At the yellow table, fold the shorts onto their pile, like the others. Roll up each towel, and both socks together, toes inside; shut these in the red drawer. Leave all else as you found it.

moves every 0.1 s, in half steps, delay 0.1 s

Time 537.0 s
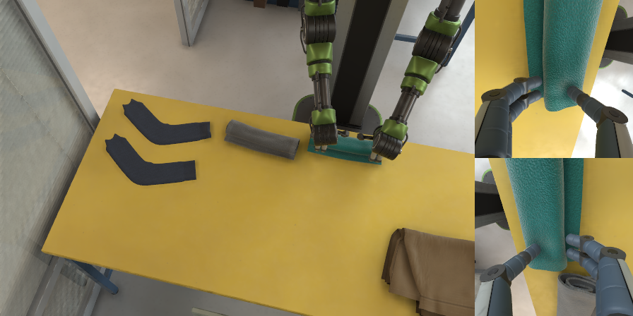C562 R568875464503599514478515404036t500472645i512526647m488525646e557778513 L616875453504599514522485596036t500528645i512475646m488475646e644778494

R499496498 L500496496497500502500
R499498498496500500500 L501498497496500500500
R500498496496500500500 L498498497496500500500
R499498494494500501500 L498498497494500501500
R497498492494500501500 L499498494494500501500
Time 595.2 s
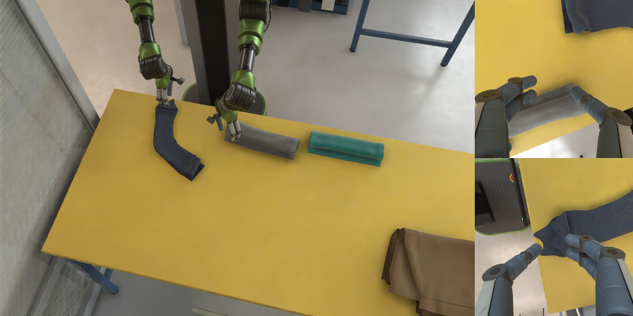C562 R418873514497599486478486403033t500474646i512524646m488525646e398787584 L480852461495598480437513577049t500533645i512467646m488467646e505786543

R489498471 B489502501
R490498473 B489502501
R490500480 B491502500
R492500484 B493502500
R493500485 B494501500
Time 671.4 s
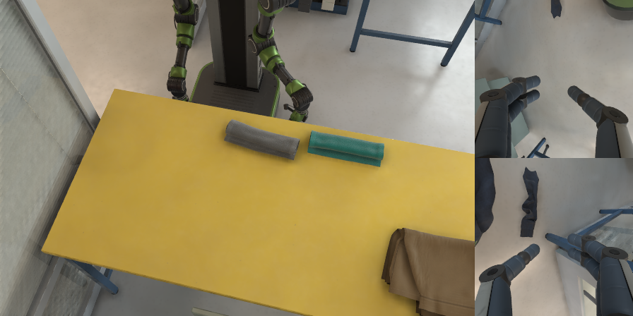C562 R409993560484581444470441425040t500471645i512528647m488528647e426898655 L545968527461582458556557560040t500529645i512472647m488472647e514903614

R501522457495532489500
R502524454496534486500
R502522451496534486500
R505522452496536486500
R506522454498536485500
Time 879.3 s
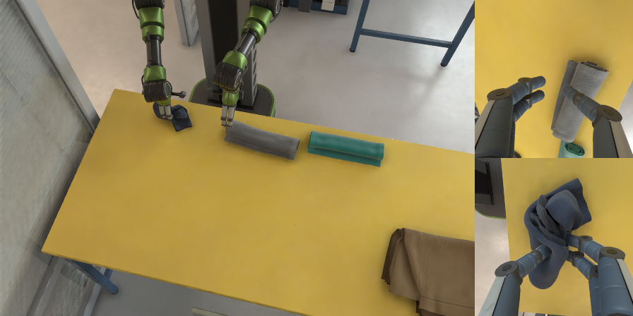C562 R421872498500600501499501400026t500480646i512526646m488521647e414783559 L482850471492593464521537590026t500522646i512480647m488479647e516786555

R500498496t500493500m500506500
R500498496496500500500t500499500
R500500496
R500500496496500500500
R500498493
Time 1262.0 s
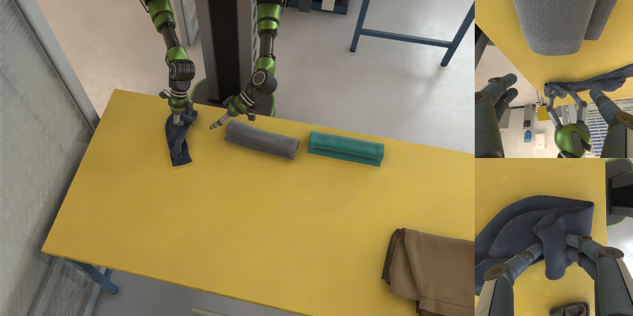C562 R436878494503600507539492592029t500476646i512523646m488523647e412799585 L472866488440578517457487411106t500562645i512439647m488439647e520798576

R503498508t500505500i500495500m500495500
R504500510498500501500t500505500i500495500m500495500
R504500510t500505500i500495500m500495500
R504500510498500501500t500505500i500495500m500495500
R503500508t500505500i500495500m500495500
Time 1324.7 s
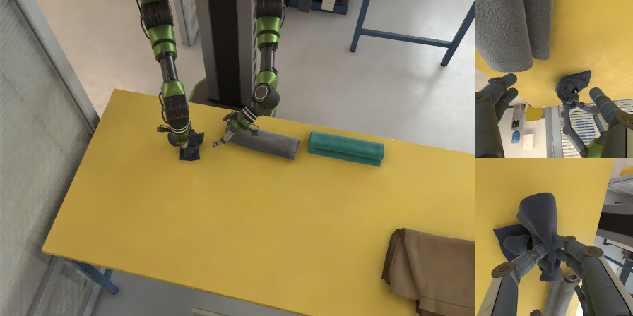C562 R441866466501589545502455589004t500484646i512505648m488507648e422785537 L474866469438578511466486407106t500562645i512439647m488439647e519799562

R498504482
R499504484
R499504484
R500506486
R499508484497500499500
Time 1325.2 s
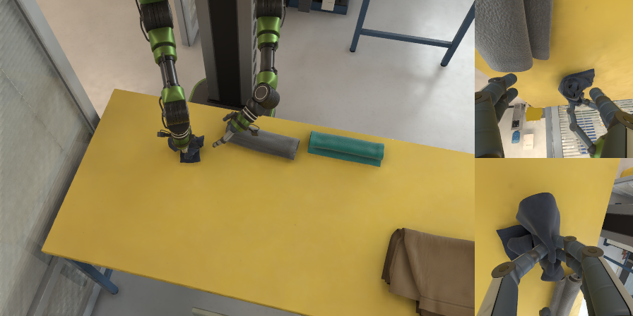C562 R441867463501589546502454589004t500484646i512505648m488507648e423781533 L474866469438578511466486407106t500562645i512439647m488439647e519799562

R499510487496500500500
R499512487
R500514488494500502500
R500514488
R501512490493500500500
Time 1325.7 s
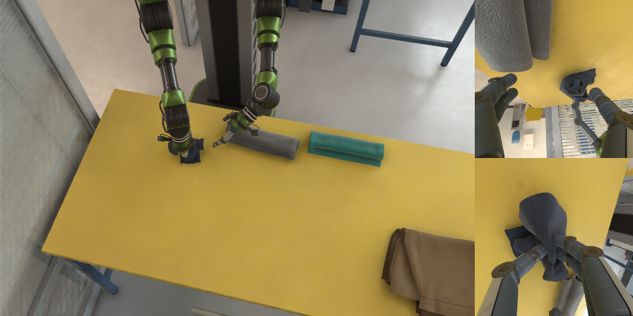C562 R441870459501590544502456590004t500484646i512505648m488507648e424778529 L474866469438578511466486407106t500562645i512439647m488439647e519799562

R500508493
R500506496
R499504498 L499498503
hold
hold
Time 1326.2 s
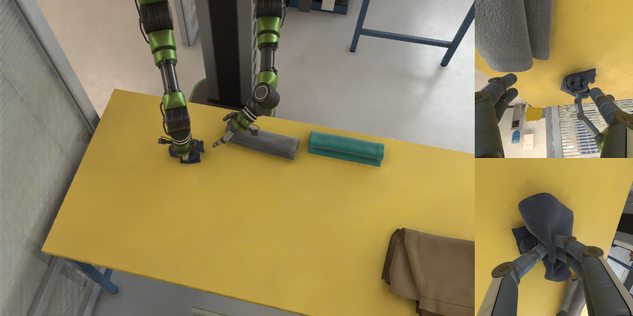C562 R441872457501591541502459591004t500484646i512505648m488507647e425776526 L474866469438578511466486407106t500562645i512439647m488439647e519799562

hold
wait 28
R498498501497500499500
R497500499496500500500
R497502495493500500500
R496502490491500501500
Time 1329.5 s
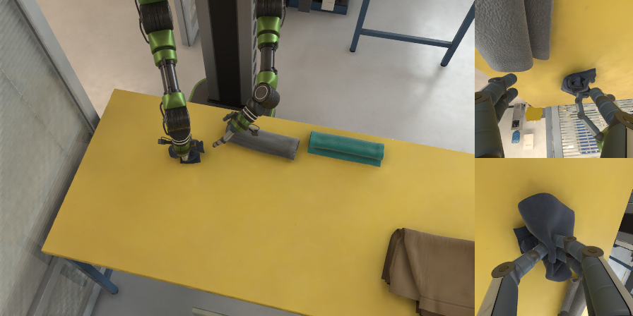C562 R441872457501592540502460592004t500484646i512505648m488507647e424777527 L474866469438578511466486407106t500562645i512439647m488439647e519799562

R497502488488500500500
R497504488488500500500
R498506489487500499500
R499506491486500500500
R497504492486500500500
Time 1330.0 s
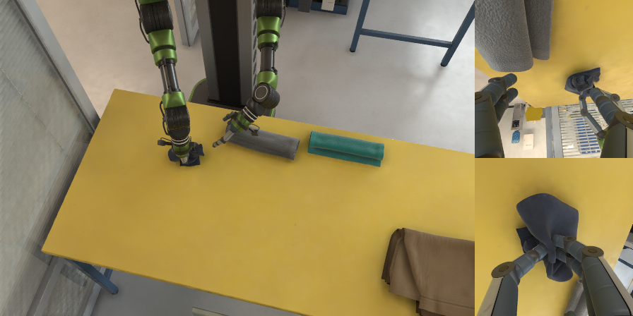C562 R441873453501595533502467594004t500484646i512505647m488507647e424778528 L474866469438578511466486407106t500562645i512439647m488439647e519799562

R497504492487498501500
R498504494487500501500
R498504494487500501500
R500506496486500500500
R498506497486500500500i500491496
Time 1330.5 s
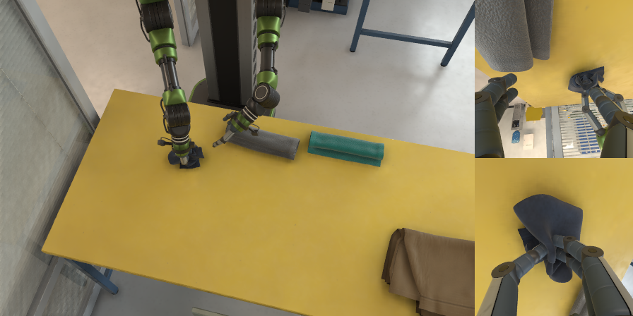C562 R441874451500597523502477597004t500484646i512505647m488507647e423781532 L474866469438578511466486407106t500562645i512439647m488439647e519799562

R499506498487500501500
R499506498488500500500
R500506500491500501500
R498504501493500500500
hold
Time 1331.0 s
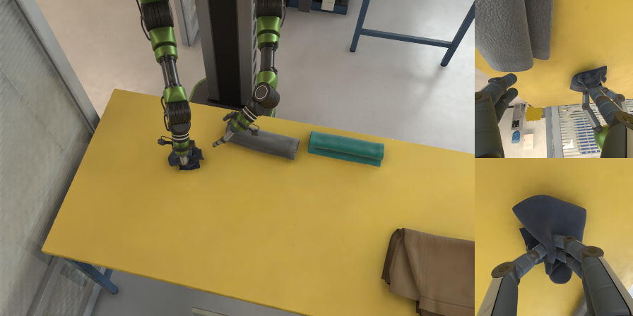C562 R441875450500599515502485599004t500484646i512504647m488506647e423784537 L474866469438578511466486407106t500562645i512439647m488439647e519799562

hold
hold
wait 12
R498502501491500501500t500510496i500493497m500493497
R499500498484500501500t500501498i500505499m500504499
R499500498479500501500t500490500i500519500m500517500
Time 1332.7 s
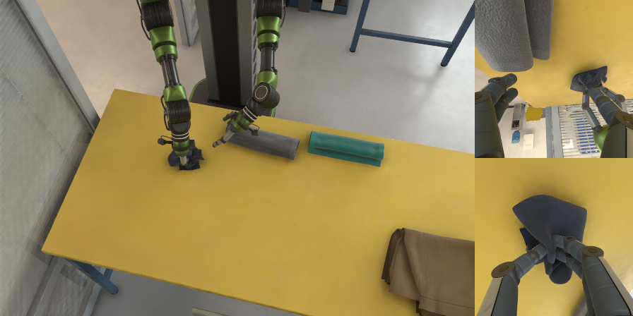C562 R441875450500599512502488599005t500484646i512505647m488507647e422786540 L474866469438578511466486407106t500562645i512439647m488439647e519799562

R499498498477500501500t500486500i500524500m500522500
R501496497477500501500t500485500i500523500m500522500
R501496497477500501500t500492500i500518499m500518500
R500496496475502502500t500497500i500512499m500513500
R500496496475502502500i500504499
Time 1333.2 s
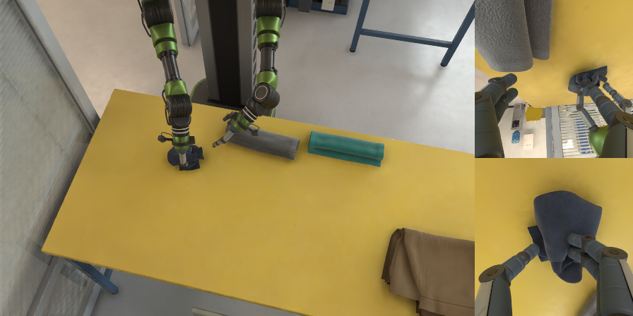C562 R441874448500600497502503600043t500469645i512530647m488529646e421790546 L474866469438578511466486407106t500562645i512439647m488439647e519799562

R498496497477502501500t500501500i500497500
R500494496477500501500i500495501m500502500
R498496497477500501500i500495501m500501500
R500496496475500502500i500496501m500499500
R498496497475502502500i500496500m500497500
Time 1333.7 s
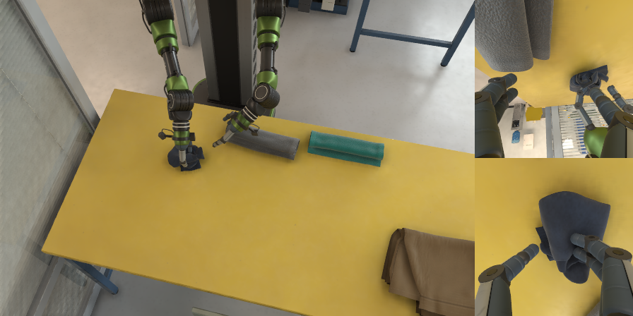C562 R440873446500598479503521598047t500469645i512531647m488536646e420793554 L474866469438578511466486407106t500562645i512439647m488439647e519799562

R501496497477500501500m500496501
R501496497484500501500m500496501
R500498500m500497501
hold
Ri500501500m500498500
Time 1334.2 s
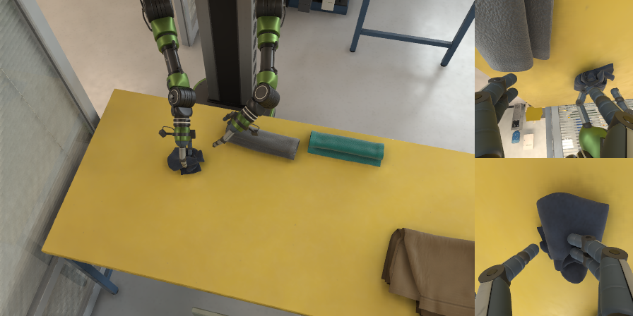C562 R440873445499595467503533594042t500469645i512528647m488530647e419794558 L474866469438578511466486407106t500562645i512439647m488439647e519799562

hold
Ri500502500
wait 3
R500496500t500497500i500505500m500504501
R499490498t500488500i500515500m500514501
R498484494500502500500t500480500i500525499m500525500
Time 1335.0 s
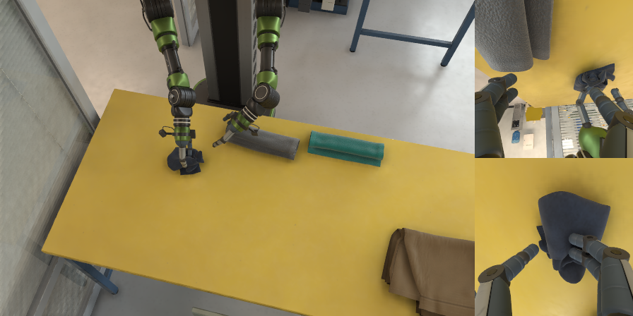C562 R440873445499595467503533594045t500468646i512531647m488530647e419794558 L474866469438578511466486407106t500562645i512439647m488439647e519799562

R498478494502502499500t500475500i500526499m500535497
R498476494503502501500t500474500i500525500m500542494
R498474494t500479500i500518500m500539491
R500478496503502501500t500486500i500512500m500517497
R498478497m500496503
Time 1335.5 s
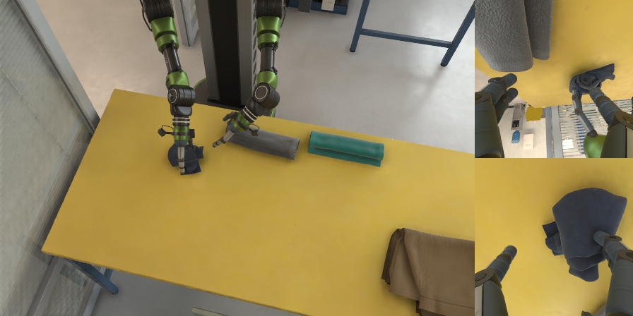C562 R440868443498595469504531595126t500431646i512568647m488584641e420794557 L474866469438578511466486407106t500562645i512439647m488439647e519799562

R499482498504502500500t500498499m500487505
R500484500m500489504
R499488503504502500500m500494502
R499488503
R499488506504502500500
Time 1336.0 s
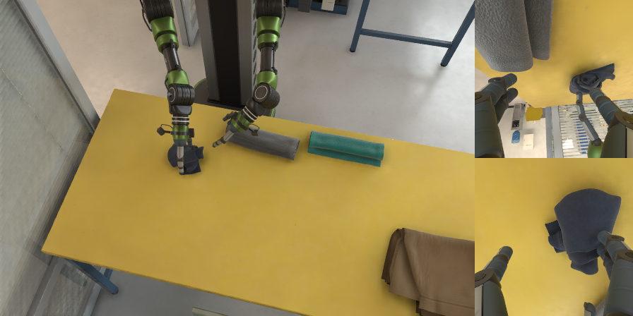C562 R440865443498596471505529596124t500429645i512570647m488571646e420794556 L474866469438578511466486407106t500562645i512439647m488439647e519799562

R499490506504502500500
R498490508504502500500
R498490508504502500500
R498492511504502500500
R499492513504500500500
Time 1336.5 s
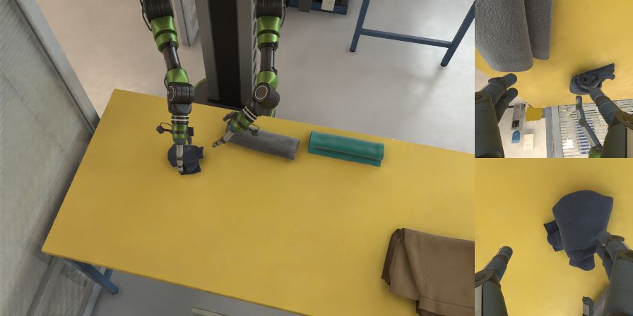C562 R440863444498597474507526596124t500429645i512570647m488570647e420794557 L474866469438578511466486407106t500562645i512439647m488439647e519799562

R500494514504500500500
R500492514504500500500
R499492517506502498500
R497494518506502498500
R498494520506502498500
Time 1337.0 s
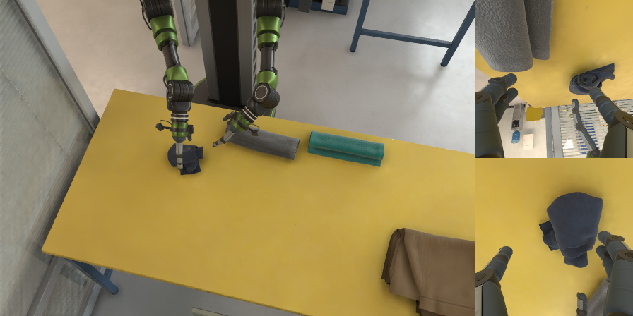C562 R440862447498598478508522597124t500429645i512570647m488570647e419794558 L474866469438578511466486407106t500562645i512439647m488439647e519799562

R497496521507502500500
R498496523507502500500
R499496524
R500498522504500500500
R499498517504500500500
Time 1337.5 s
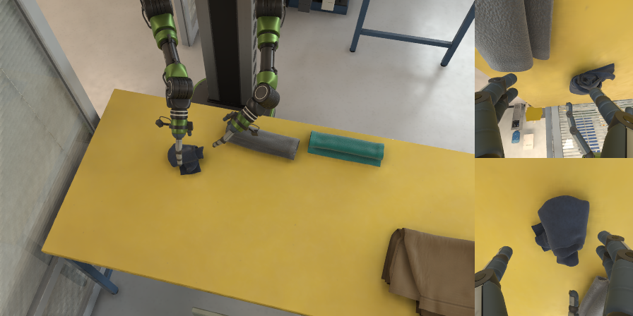C562 R439862451498598482509518598124t500429645i512570647m488570647e419795560 L474866469438578511466486407106t500562645i512439647m488439647e519799562

R498498511
hold
hold
hold
R501504502502500499500
R502508499504498500500
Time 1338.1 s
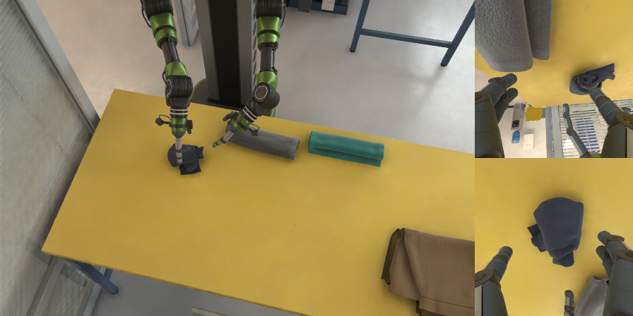C562 R439862453498599484509516598124t500429645i512570647m488570647e418795561 L474866469438578511466486407106t500562645i512439647m488439647e519799562

R502516496509496499500
R503522493512494500500
R505528492513492499500
R505530492513494499500
R503530493511494498500
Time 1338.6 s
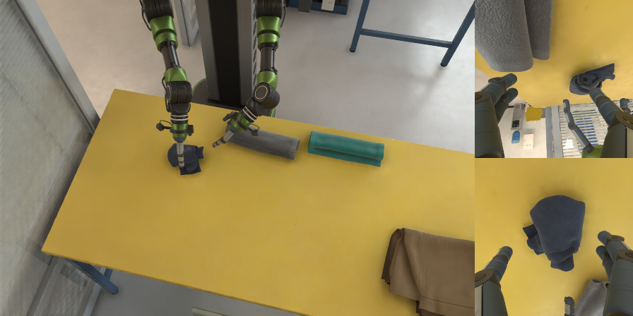C562 R440867451499600492505508600124t500429645i512570647m488570647e420793555 L474866469438578511466486407106t500562645i512439647m488439647e519799562

R501532494509496499500
R501532497506496498500
R499532498506498498500
R499532498506498498500
R501532497
